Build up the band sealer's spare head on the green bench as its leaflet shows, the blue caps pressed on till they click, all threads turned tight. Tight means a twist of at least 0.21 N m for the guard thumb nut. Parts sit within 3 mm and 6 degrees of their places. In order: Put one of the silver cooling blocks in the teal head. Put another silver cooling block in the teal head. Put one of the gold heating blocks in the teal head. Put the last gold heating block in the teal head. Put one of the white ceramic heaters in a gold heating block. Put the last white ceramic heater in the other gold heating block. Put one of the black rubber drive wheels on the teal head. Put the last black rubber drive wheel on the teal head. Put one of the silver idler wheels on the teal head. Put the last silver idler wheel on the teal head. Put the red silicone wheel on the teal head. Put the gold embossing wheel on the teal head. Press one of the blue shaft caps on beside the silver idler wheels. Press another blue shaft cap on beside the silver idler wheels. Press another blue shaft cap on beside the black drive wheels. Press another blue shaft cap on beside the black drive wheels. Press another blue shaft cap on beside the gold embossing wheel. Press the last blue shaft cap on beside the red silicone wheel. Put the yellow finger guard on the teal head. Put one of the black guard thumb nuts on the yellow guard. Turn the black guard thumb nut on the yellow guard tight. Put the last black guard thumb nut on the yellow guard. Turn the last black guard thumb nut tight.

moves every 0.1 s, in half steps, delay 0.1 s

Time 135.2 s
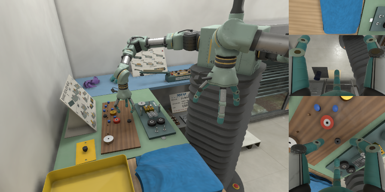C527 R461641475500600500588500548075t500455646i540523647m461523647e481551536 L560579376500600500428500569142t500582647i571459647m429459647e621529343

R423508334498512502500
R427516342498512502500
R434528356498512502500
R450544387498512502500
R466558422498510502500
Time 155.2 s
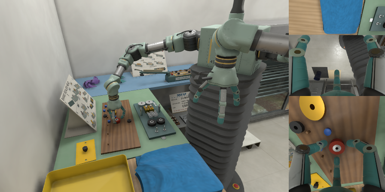C527 R445659479500600500583500444058t500463647i532518646m468519646e480562527 L560579376500600500428500569142t500582647i571459647m429459647e622529343

R504506502500500500500t500505500i496498500m504498500
Rt500505500i496498500m504498500
Rt500505500i496498500m504498500
Rt500505500i496498500m504498500
Rt500505500i496498500m504498500
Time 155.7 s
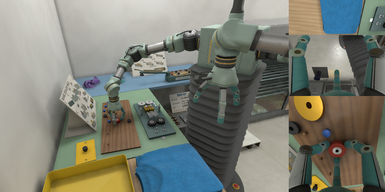C527 R445662479500600500583500444046t500470647i527516646m473516646e480563527 L560579376500600500428500569142t500582647i571459647m429459647e622529343

Rt500501500i501500500m504498500
Rt500503499i497498499m503498499
Rt500507497i492495497m508495497
Rt500509496i489494496m509494496
Rt500508497
R502496500m508495497
Ri490493496m509495496
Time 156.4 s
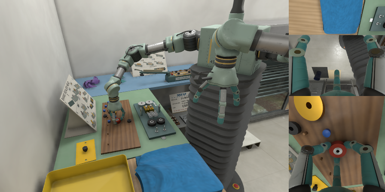C527 R445662479500600500583500444039t500474646i525515646m476514646e480563527 L560579376500600500428500569142t500582647i571459647m429459647e622529343

Rt500509497i489492496m511494496
Rt500510496i487491494m513493494
Rm512493495
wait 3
R508484498
R520472495
